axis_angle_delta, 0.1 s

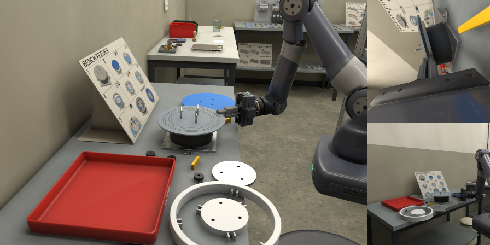R 491 95 75, 67 74 -3, -2 -2 -100, 4. Camera 216 1001 479, 37 -83 -42, -91 -42 1

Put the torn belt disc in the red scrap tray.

position: 0.0 0.0 0.1; rotation: 0.82 -0.57 0.00 1.1; gripper: 0.0
